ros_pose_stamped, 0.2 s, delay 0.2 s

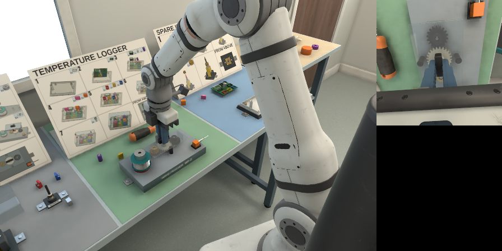R 518 164 70, 1 -1 -100, -93 -36 0, 11. Camera -158 328 644, 75 -28 -60, -36 -93 -1
pose: {position: {x: 0.5184, y: 0.1642, z: 0.0703}, orientation: {x: 0.825, y: -0.566, z: 0.004, w: 0.001}}
gripper: {position: 0.0108}

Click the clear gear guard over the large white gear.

pose: {position: {x: 0.5185, y: 0.1643, z: 0.0700}, orientation: {x: 0.825, y: -0.566, z: 0.004, w: 0.001}}
gripper: {position: 0.0248}
